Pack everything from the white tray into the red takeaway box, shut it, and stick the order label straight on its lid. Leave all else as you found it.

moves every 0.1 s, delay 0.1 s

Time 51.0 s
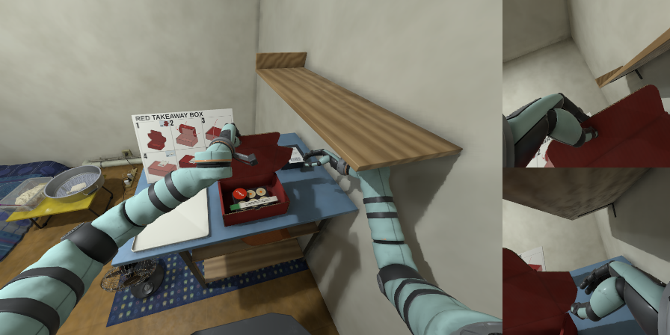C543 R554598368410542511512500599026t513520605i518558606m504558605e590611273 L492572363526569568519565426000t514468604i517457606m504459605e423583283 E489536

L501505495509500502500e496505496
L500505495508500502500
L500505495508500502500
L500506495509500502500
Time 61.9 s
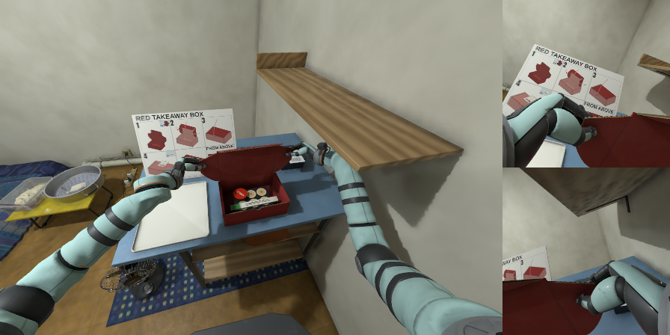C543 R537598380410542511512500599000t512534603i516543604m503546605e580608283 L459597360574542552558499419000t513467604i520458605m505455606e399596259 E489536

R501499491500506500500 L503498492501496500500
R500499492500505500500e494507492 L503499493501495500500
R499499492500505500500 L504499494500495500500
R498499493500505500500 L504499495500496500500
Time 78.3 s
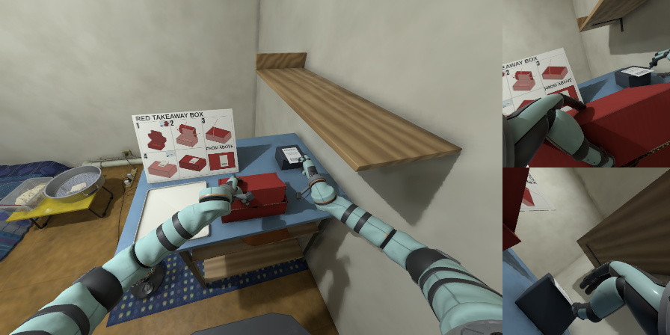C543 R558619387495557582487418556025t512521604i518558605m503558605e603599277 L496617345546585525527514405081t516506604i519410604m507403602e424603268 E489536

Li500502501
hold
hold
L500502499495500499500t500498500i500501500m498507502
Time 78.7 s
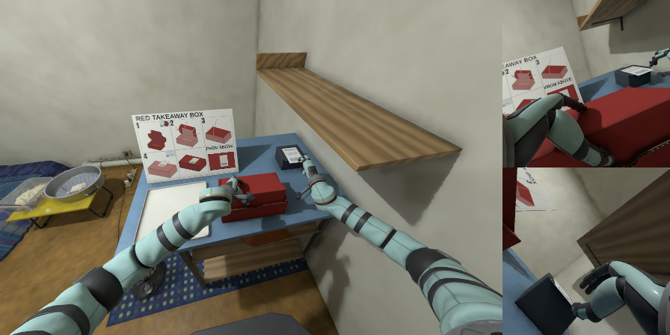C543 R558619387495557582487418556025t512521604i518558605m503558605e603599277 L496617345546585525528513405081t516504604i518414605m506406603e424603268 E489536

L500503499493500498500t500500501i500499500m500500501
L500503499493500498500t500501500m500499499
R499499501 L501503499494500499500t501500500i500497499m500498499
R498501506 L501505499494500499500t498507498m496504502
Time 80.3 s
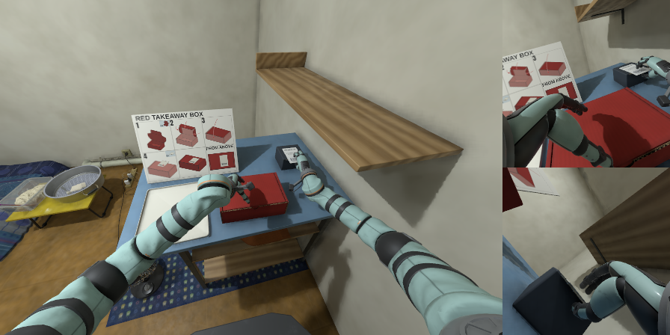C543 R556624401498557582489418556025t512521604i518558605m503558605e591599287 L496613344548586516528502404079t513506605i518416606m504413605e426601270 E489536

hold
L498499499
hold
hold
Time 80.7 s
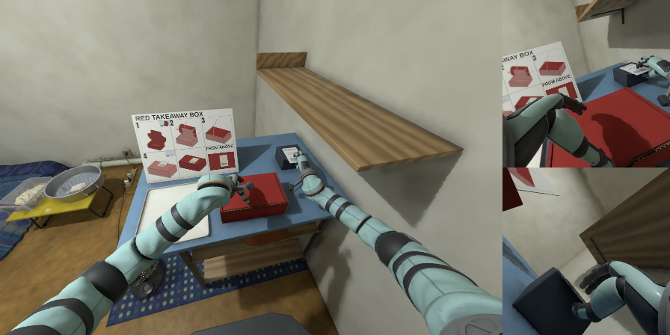C543 R556624401498557582489418556025t512521604i518558605m503558605e591599287 L496613344548586516528502404081t513510603i518412605m504412606e426601270 E489536

hold
Rt500504500i500495500m500496500 L497489500500501500500t500491501i500506501m500505500
L492480502500502501500t500485501i500511501m500510500e493488508
Ri499495500m500496501 L480483507499506502500t500486501i500510500m500511500
Rt500503501i499495500m500496501 L469491513498511504500t500488500i500506499m500511500
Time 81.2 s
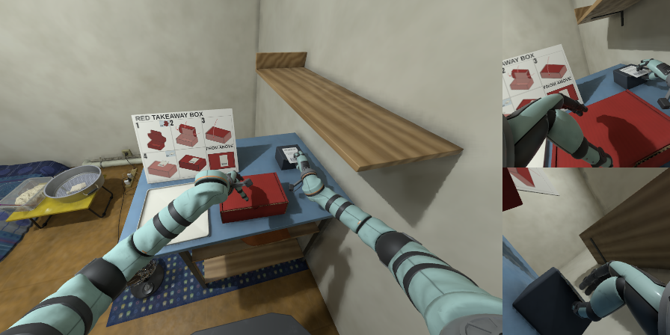C543 R556624401498557582489418556019t512523604i518555605m503556605e590599287 L495609344547587515526502403071t513502605i518419607m504417606e425599272 E489536

Rt500503500i500495500m500495500 L464496515498513504500t500488500i500506499m500511500
Rt500504500i500494500m500494500 L464497515499512503500t500488500i500510500m500512500
Rt500505500i500494500m500494500 L470498512499510503500t500488500i500511500m500512500
Ri500494500m500494500 L478497508499507502500t500490500i500511500m500513500
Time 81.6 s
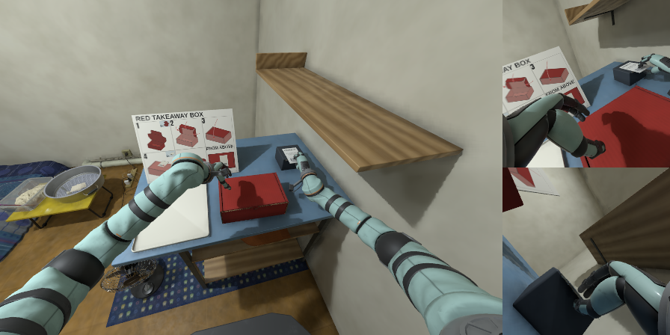C543 R556624401498557582489418556010t513527604i518549606m503550606e591599287 L480607350544590504509501400044t513487605i518430606m504431606e414592273 E489536

Rt500504500i500494499m500494499 L489498503t500491500i500512500m500512500
Rt500506500i500499499 L497499500500501500500t500498499i500503499m500502499
Rt500503499i500496499m500498499 Lt500493498i500506499m500503499
Rt501508497i499492497m500497498 Lt500498500i500505500m500503500
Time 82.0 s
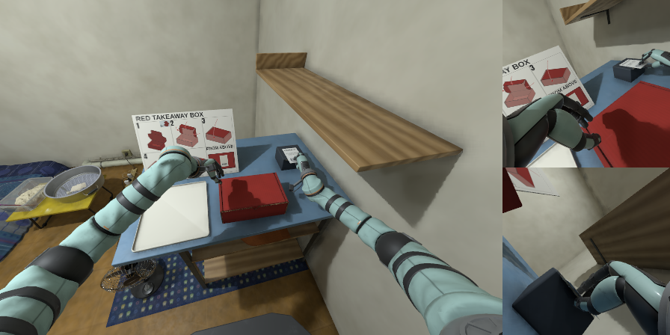C543 R556624401498557582489418556004t513529605i518546606m503545606e591599287 L475607353543590501502500400021t513477605i518442606m504444606e411590274 E489536

Rt501512495i499488496m501495497 Lt500498500i500504500m500503500
R500498499t501513495i499488495m501494497 Lt501494498i500506498m500504499
R500495496t501511496 Lt500501500i500501500m500501500
R501489492 Lt500497499i500503499m500502499
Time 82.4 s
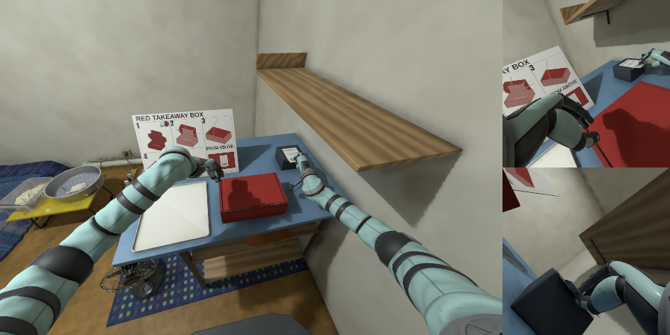C543 R556624401498556583489418556000t513533604i518545606m504545605e591599287 L475607353543590501502500400013t513473604i518448605m504447605e411590274 E489536

R499480487 Lt499503501i500498501m500499500
R497470483 Lt500500501i499500500m500501500
R495465483i498492497e518488497 Lt500503501i500498501m500499501
R490464483e516487499 L499498499
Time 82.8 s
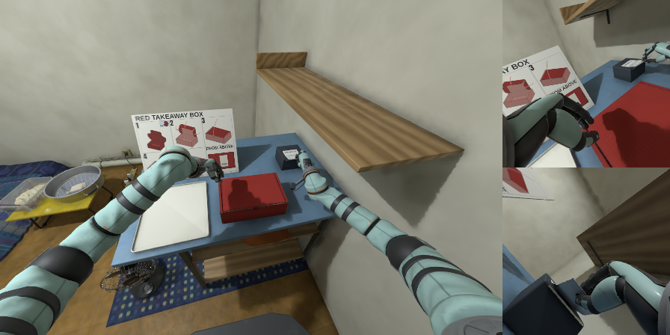C543 R556616396498557582489418556000t513534604i518542605m504543605e597598284 L475607353543590501502500400013t513473604i518448605m504448605e411590273 E489536

R480470480500501502500e507496499
R469476476500502503500e496505498
R461483473500503504500e486514499
R457487471500504505500e477519499
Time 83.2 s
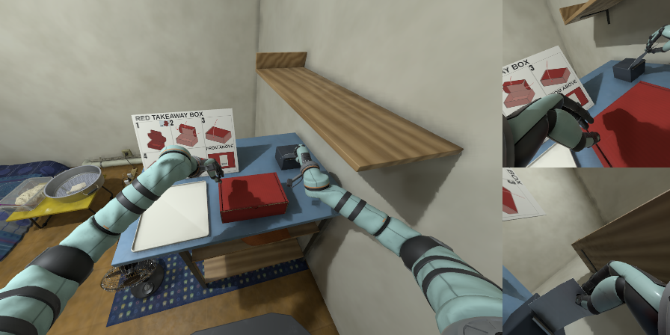C543 R550605389498557582492418557000t512534604i517542605m504543604e600596283 L474607353543590501502500400015t513475604i518447605m504447605e411589274 E489536

R456489471500504505500e471522499
R456489472501503505500e467522498
R460493471501502504500e468521496
R465495471500502503500e471519494
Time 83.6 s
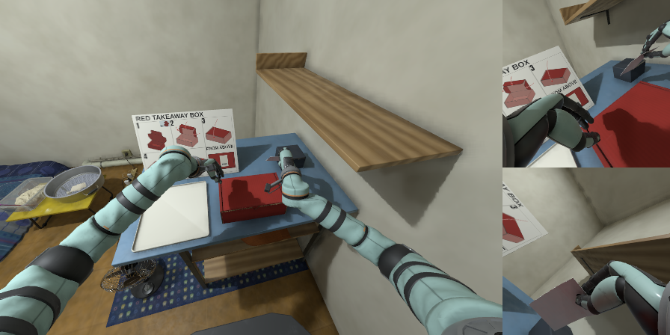C543 R531600377498557582501418557000t512534604i516542605m504543604e589605282 L475607353543590501502500400015t513475604i518447605m504447605e411590274 E489536

R470498471500502502500e474516492
R475501471e479514490
R479502471500500501500e484512489
R482503473e487510489
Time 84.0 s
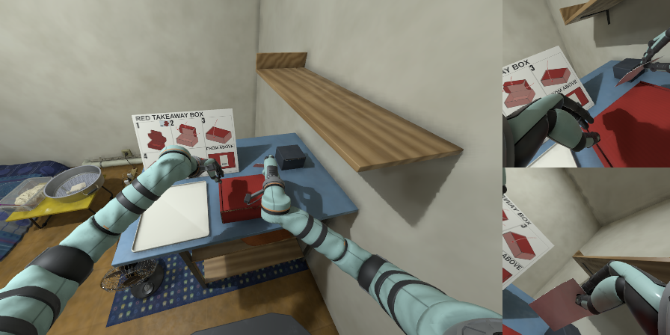C543 R515599362498557582506418557000t512534604i516542605m504543604e578613278 L475607353543590501502500400015t513475604i518447605m504447605e411589274 E489536

R485504476
R487503479
R493501488
R497499496
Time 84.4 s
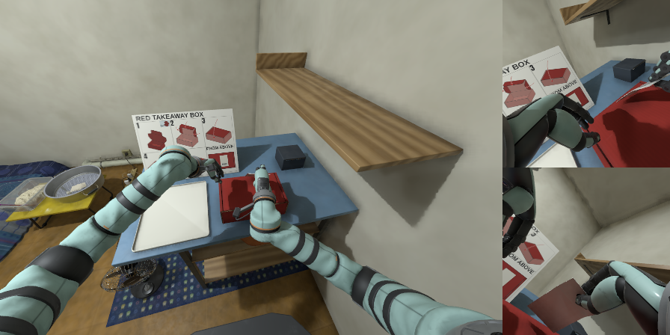C543 R509600353498557582506418557000t512534604i516542605m504543604e573617272 L475607353543590501502500400015t513475604i518447605m504447605e411590274 E489536

R500499499
hold
hold
hold
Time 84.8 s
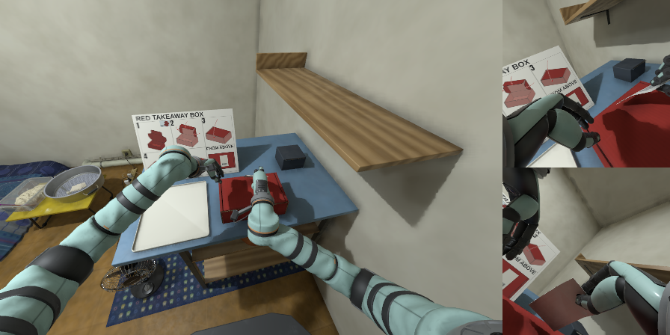C543 R507601351498557582506418557000t512534604i516542605m504543604e572617272 L475607353543590501502500400015t513475604i518447605m504447605e411590274 E489536

hold
R501499499 L501499499
hold
L501498499500500501500
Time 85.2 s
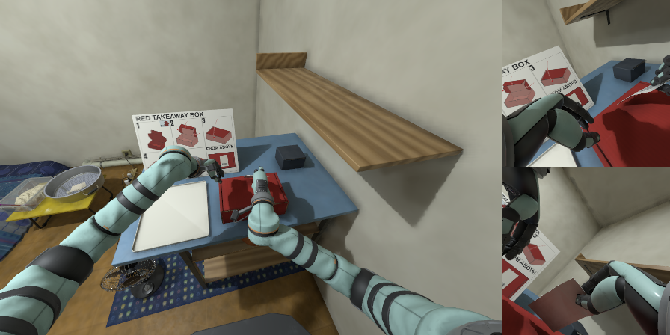C543 R508601351498557582506418557000t512534604i516542605m504543604e573617272 L475607353543590501502500400015t513475604i518447605m504447605e411590274 E489536

hold
hold
R500500499501499498500
R500502500501497495500
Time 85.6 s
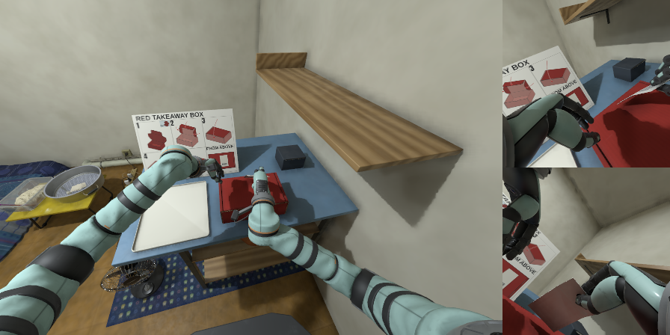C543 R508601351498557582506418557000t512534604i516542605m504543604e573617272 L475607353542591501502500400015t513475604i518447605m504447605e411589274 E489536

R499503500500497495500
R499504500500497495500
R500504499500496494500
R500505499500496495500 L502499499
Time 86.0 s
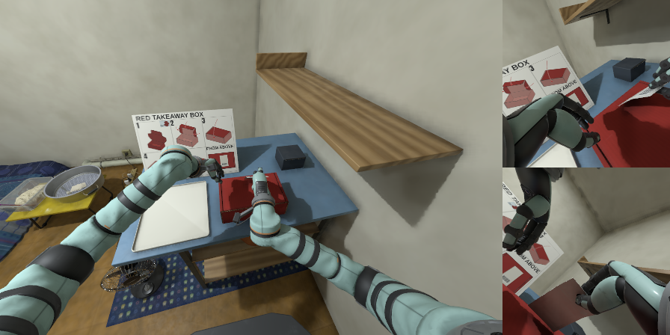C543 R507603351499557582498418557000t512534604i516542605m504543604e575616273 L475607353542591501502500400015t513475604i518447605m504447605e411589274 E489536

R501509496499497496500 L511502502
R501513493 L522505506
R501514491498499499500e504501496 L533507510
R502515491497500499500 L540509513
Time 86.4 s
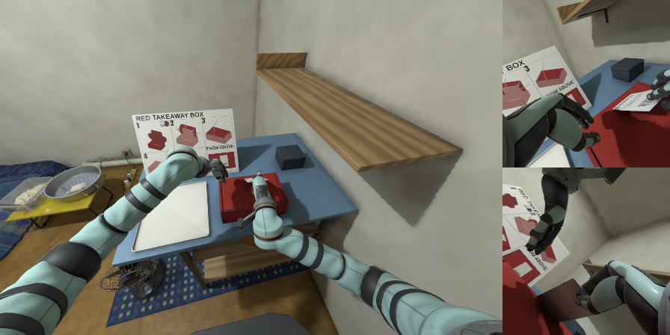C543 R508607350499557582490418557000t512534604i516542605m504543604e579616272 L480609355542591500502500400015t513475604i518447605m504447605e416590276 E489536

R502515491497500499500 L542510512
R502515491497500499500 L540511510
R501515492497500499500 L533511506
R500514494497500500500 L525510502
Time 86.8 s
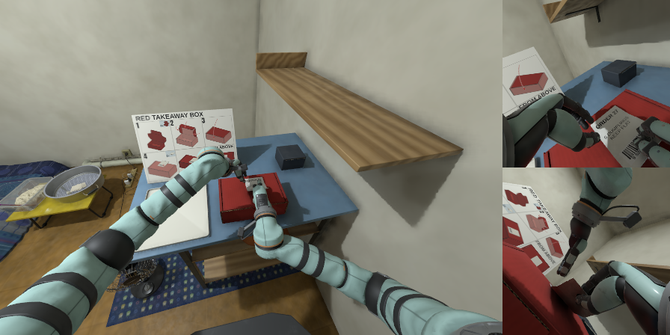C543 R508614346499561580489421560000t512534604i516542605m504543604e580617269 L495613360542591500502499400015t513475604i518447605m504447605e431588282 E489536

R500507496497500500500 L518510500
R500501497 L511510499
L504509499
L501508499
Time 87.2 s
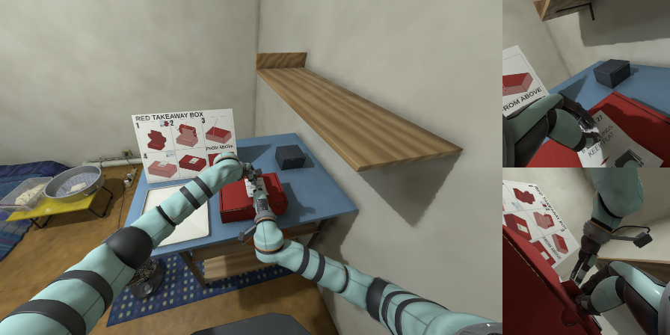C543 R508619345500564577489424563000t512533604i516542605m504542604e580618267 L506618361542591500502499400015t513475604i518447605m504447605e438588282 E489536

hold
Lm499497502
hold
Lm499495503
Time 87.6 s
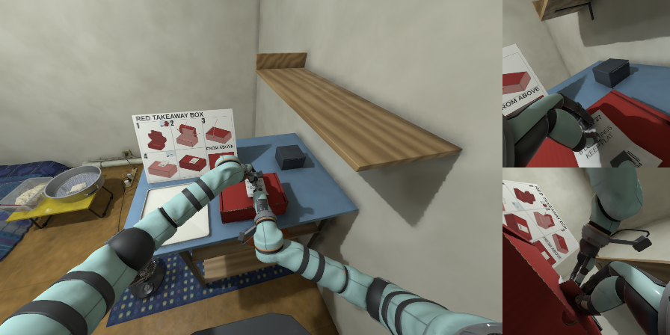C543 R509619345500564577488424564000t513533604i516542605m504542604e580618267 L507621362542591501502500400014t513475604i518447605m504450603e439589282 E489536

R500498499501500500500t501508497i500494497m500498499 L499504498
R500497499t500503499i500498499m500499500 L499506498m499494504
R500496498t500499500i500501500m500501500 L499507498m499493504
Rt500499500i500501500m500501500 L499508498
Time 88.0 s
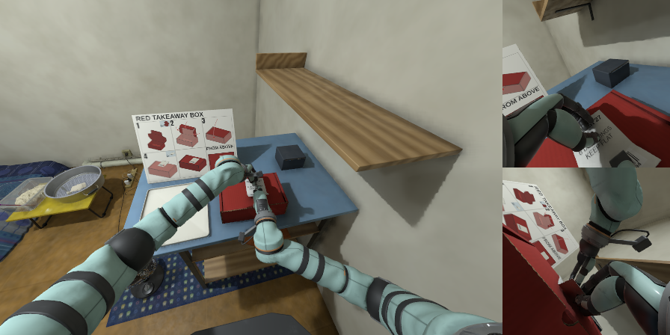C543 R509619345499563577489423563000t513533604i516542605m504542604e580618267 L507621362542591501502501400014t513475604i518447605m504450603e439589282 E489536

R500496498t500499500i500502500m500502500 Lm499492505
R500495498t500498499i500503500m500503500
R500495498t499495499i500508500m500508500 Lm499490506
R500496494t499491499i500512500m500511500e502499501
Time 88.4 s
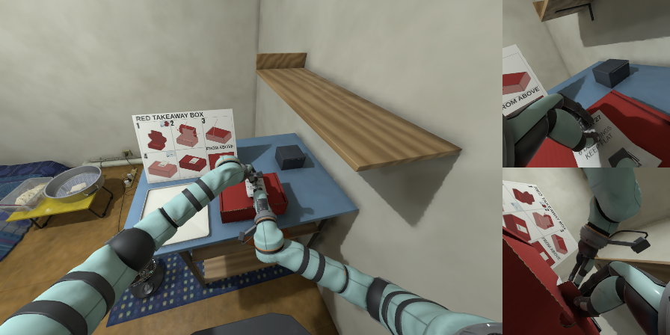C543 R509619345500563577488423563002t513529604i516544605m504544604e580618267 L507621362542591502502501400014t513475604i518447605m504450602e439589282 E489536

R501496489t499491500m500509501 Lm498489507
R502496486t499492500i501506501
R502497485m500502501 L498506499499500500500m498484508
R502497483i501501500 Lt499499500m498481508
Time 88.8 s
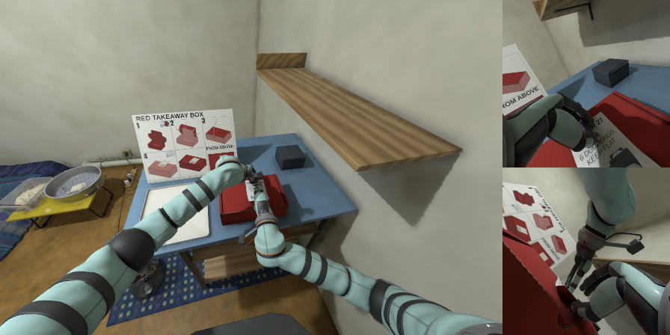C543 R509618342500563577489423563022t514520604i517555605m504555605e581618266 L507621362542591501502501400011t513475604i518447605m504456602e439589282 E489536

R502498482t497497499 Lm499479509
R501497487 Lm499477509
R500499496t499503500 Lm499475509
R500500501t501506501 Lm499474508
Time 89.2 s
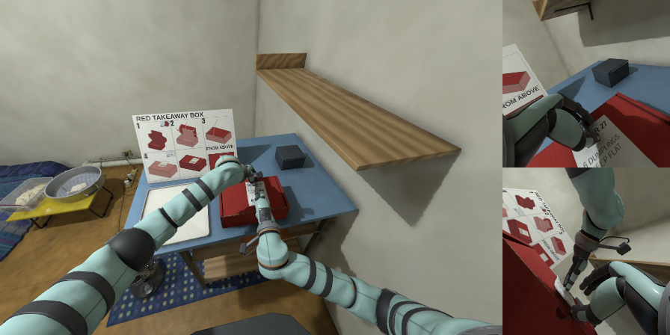C543 R510618336499563577489423563026t512517604i518556605m504556605e583619262 L507621362542591501502500400011t513475604i518447605m504456602e439589283 E489536

Lm499472508
Lm499471508
Lm499469508
R500500502 Lm498467508
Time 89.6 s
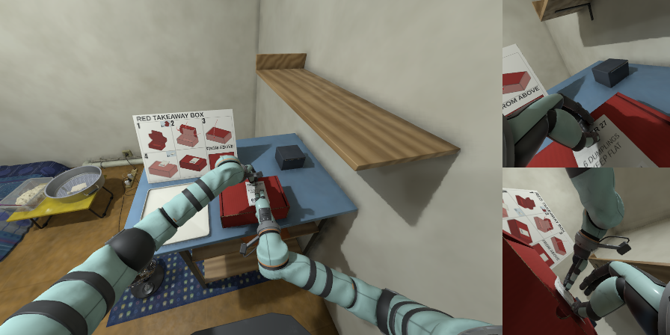C543 R510618336500563577488423563021t513522605i518556605m504556605e583619263 L507621362542591501502500400011t512474604i518447605m504454603e439589283 E489536

R499500503 Lm498467507
Lm498467507
R500500502 Lm498467506
hold
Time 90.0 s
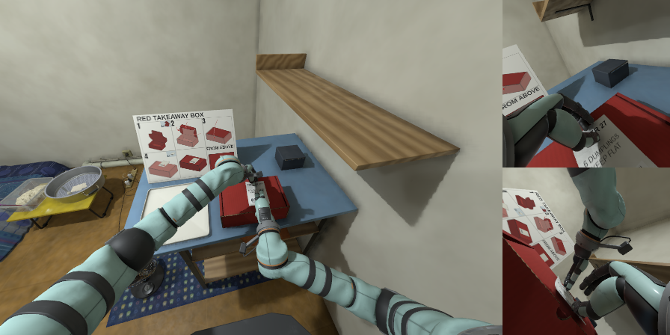C543 R510618337500563577489423563021t513523605i518556605m504556605e582619263 L507620362542591501502501400013t512474604i518447605m504450604e439589284 E489536

Lm498468506
R504497504
R513491510499502500500 L499507502
R523486518500503500500e513492508 L499505502
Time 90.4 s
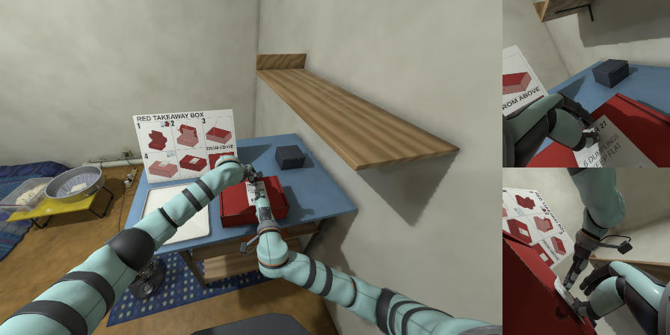C542 R510618337500563577488423563021t513523605i518556605m504556605e583619264 L507620362542591502502501400015t512474604i518447605m504447604e439589284 E489536

R530484525500504500500e518488512 L499504502m498476505
R534484531500505500500e518486512 L500504499m498482503
R536486535500505500500e518485513 L501505491m498486503
R535487536500504500500e517484513 L502505485m499488502
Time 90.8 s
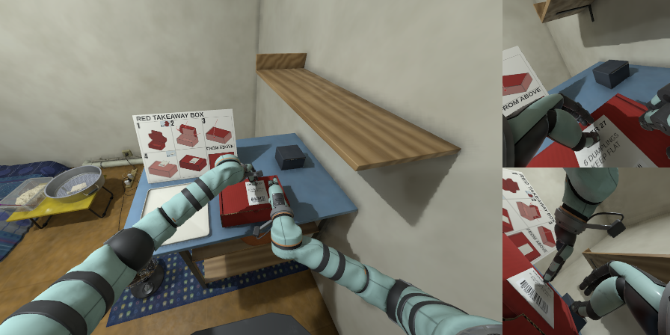C543 R523611347504564577492423564021t513523605i518556605m504556606e590614267 L507619362542591502502501400019t512474604i518447605m503438608e439589283 E489536

R534488535500504500500e516484513 L503506483m499490502
R532489532500504500500e513484513 L504506482m499496501
R526492526500503500500e510487510 L505506481m499504501e494507495
R518493517500503500500e506491507 L505506480m499512501e491502498
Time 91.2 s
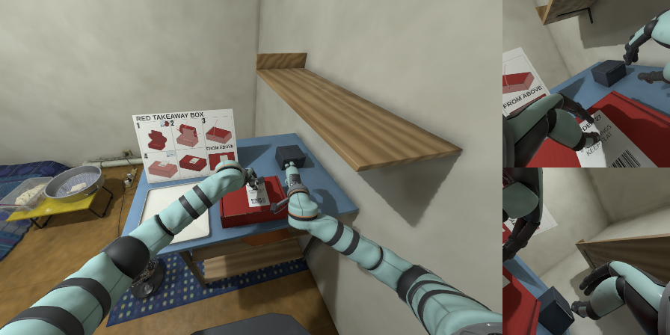C543 R539606363508564576496424564021t513523605i518556605m504556606e598607272 L508619355542591503502502400028t512474604i518447605m503420609e436593280 E489536

R508496507e502496504 L505506480m499519500e491500499
R502498501e500499501 L503506480m499523499
L503506480m499527498
L503506480m499529497
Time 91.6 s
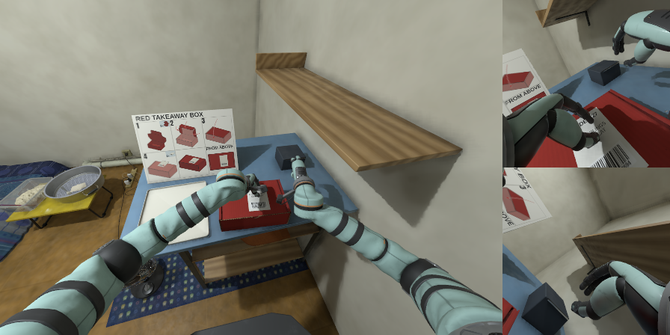C543 R543605367510564576498424565021t513523605i518556605m504556606e599604274 L509619348542591504502503400030t512474604i518447605m504417609e432594278 E489536

L503506480m499527496
L503507480m499524495
L503506480m500521493
L502505483m500516494
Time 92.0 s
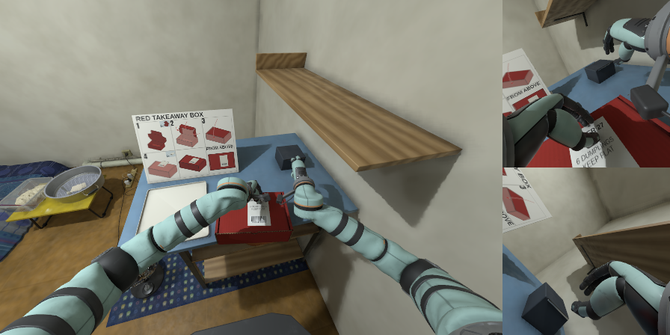C543 R543605367510564576498424564021t513523605i518556605m504556606e599605274 L511620341542591503502503400018t512474604i518447605m504441607e431598275 E489536

hold
Lm500505499
Lm500503499
Lm500502500
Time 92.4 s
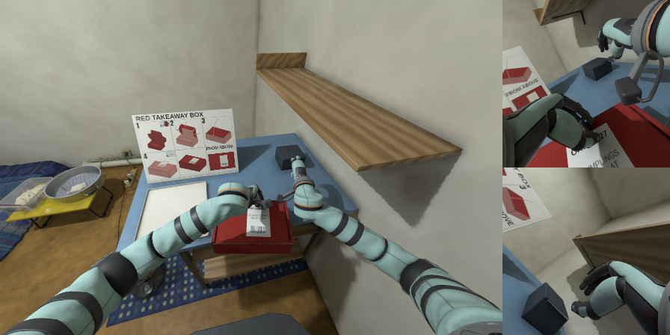C543 R543605367510564576498424564021t513523605i518556605m504556606e599605274 L511621336542591501502500400011t512475605i518447605m503455602e431599274 E489536

Lm500501501
Lm500499501
R499498497 Lm500498502
R498498497 Lm500497502
R499498498 Lm500495503
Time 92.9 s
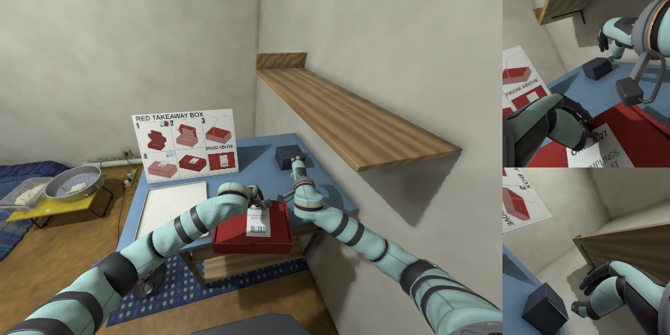C543 R543605367510564576498424564021t513523605i518556605m504556606e599605274 L511621336542591501502500400011t513474604i518447605m503455602e431599274 E489536

Lm500493504
Lm500492504
Lm500490504
L500503499m500489505
L500506499m500488505
L499506501m500486506
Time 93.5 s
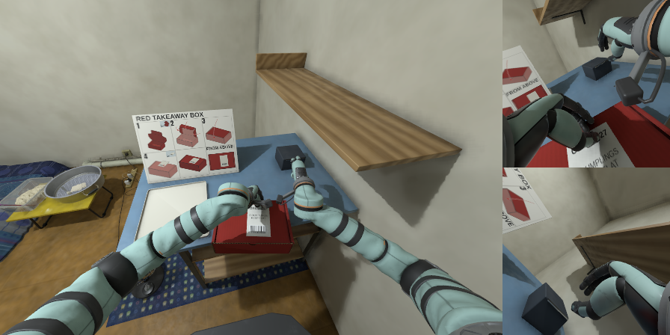C543 R543605367510564576498424564021t513523605i518556605m504556606e599605274 L511621336542591501502500400012t512474604i518447605m504454602e431599274 E489536

L499506505m500485506
L499506508m499484506
L498506510m499483507
L498506509m499481507
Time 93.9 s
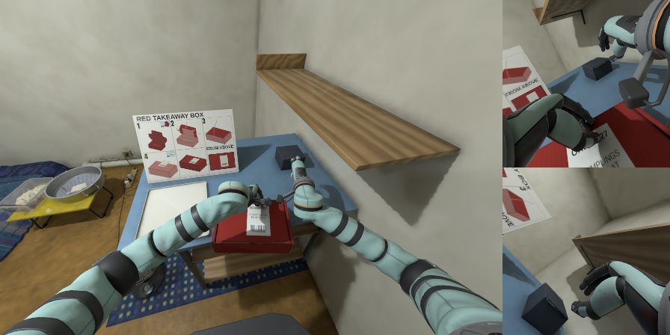C543 R543605367510564576498423564021t513523605i518556605m504556606e599605275 L511621338542591501501500400013t513475605i518447605m504453602e432599276 E489536

Lm499480507
Lm499479507
Lt498497500m499478507
Lm499477507
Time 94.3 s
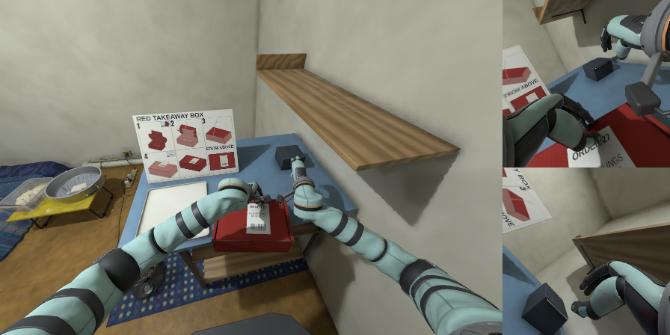C543 R543605367510564576498423564021t513523605i518556605m504556606e599605275 L511621340542591501501500400014t514476605i518447605m504452602e432598276 E489536

Lm499477507
Lm498477507
Lt497500500m498477507
Lm498476507
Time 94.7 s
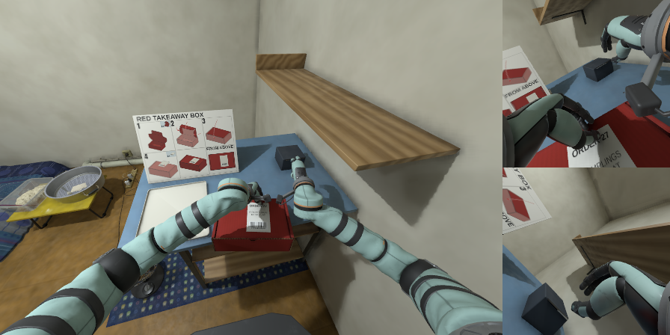C543 R543605367510564576498423564021t513523605i518556605m504556606e599605275 L511620340542591501502500400012t514473605i518447605m504449603e432598276 E489536

Lt496502500m498476507
Lm498475507
L499509500
L499509497t496503500m498475507
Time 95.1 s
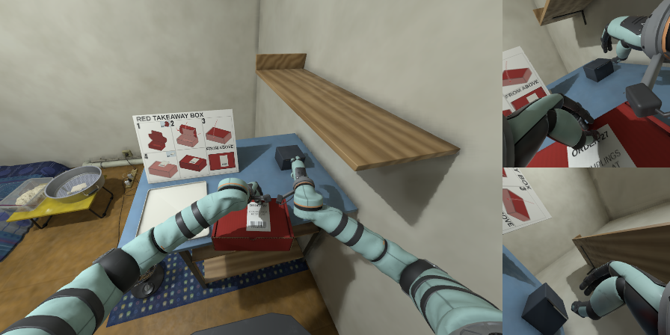C543 R543605367510564576498423564021t513523605i518556605m504556606e599605275 L511620340542591501502501400012t514472604i518447605m504449604e432598276 E489536

L499509495
L500509494t498503500
L500509494t501501500
L500506497t502500500m498475506
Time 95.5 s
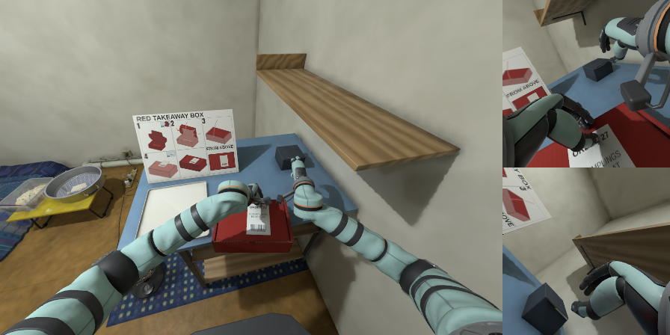C543 R543605367510564576498423564021t513523605i518556605m504556606e599605275 L511620338542591502502501400015t510475604i518447605m504448604e431599275 E489536

L500505499
Lt502499500m498479505
L500505501t501499500m498480505
Lm498481505
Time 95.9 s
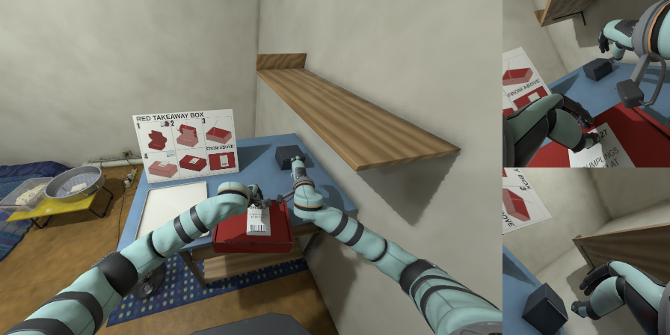C543 R543605367510564576498424564021t513523605i518556605m504556606e599605275 L511620336542591502502501400017t512475604i518447605m503444605e431599275 E489536

Lm499482505
Lm499483505
Lt499508500
Lt499511501m499490504
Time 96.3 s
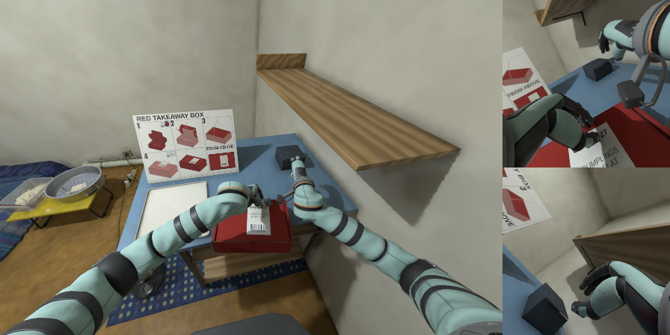C543 R543605367510564576498423564021t513523605i518556605m504556606e599605275 L511620337542591502502501400017t512474604i518447605m503443606e431599275 E489536

Lt497515501m499489503
Lt498513501
Lt498511500
Lt498510500m499488504
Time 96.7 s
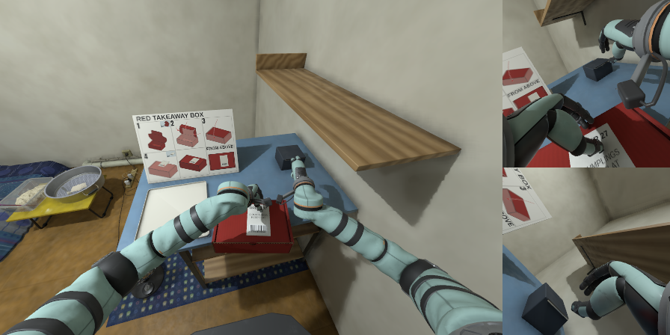C543 R543605367510564576498424564021t513523605i518556605m504556606e599605275 L511620337542591501502501400030t510489606i518447605m503446605e431599275 E489536

Lt499509499m499493503
Lt499508499
Lt499508499
Lt499506499
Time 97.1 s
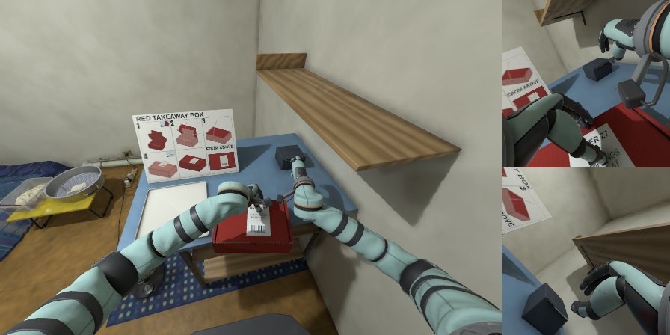C543 R543605367510564576498424564021t513523605i518556605m504556606e599605274 L511620337542591501502501400041t509500605i518447605m503446605e431599274 E489536

Lt499507498
Lm500496502
hold
hold
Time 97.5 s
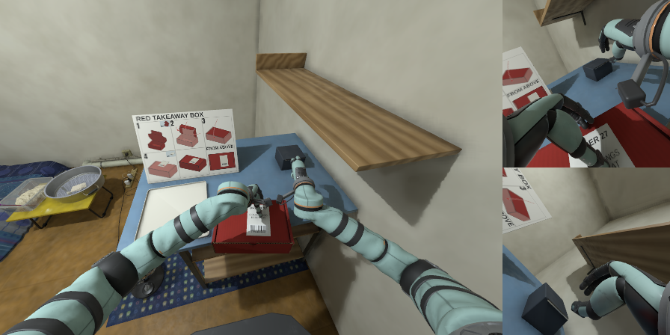C543 R543605367510564576498424564021t513523605i518556605m504556606e599605274 L511620337542591501502501400049t507508603i518447605m503446605e431599274 E489536

L500504498501500500500
L500504498503500500500
L500504498503500499500m500497502
L500504499502500499500
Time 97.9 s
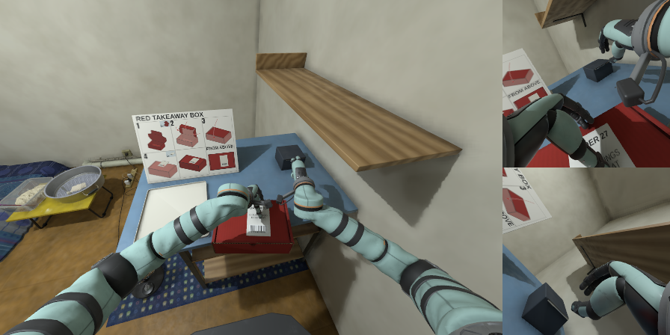C543 R543605367510564576498424564021t513523605i518556605m504556606e599605274 L511620336542591504502504400050t507510603i518447605m504447604e431600274 E489536

L500504503501500500500
L499503508e499495505
L498503511
L498503513t500497501
